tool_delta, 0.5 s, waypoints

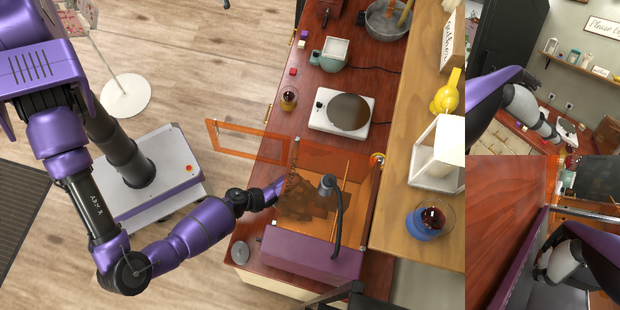R 179 1531 407, 78 50 -38, 44 0 90, 40, tips 25 36 217, 26 128 219, 11 76 120, -17 71 107, -37 70 97. L -50 1217 1223, 55 36 -75, -83 32 -46, 168, tips 26 18 216, 37 -182 218, 7 -183 219, -22 -184 213, -49 -181 180. Camera 2464, -8 92 38, 100 8 0

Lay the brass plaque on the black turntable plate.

R502500500500500500477t503531495i503469494m500502491r499503492l499502493 L500500501
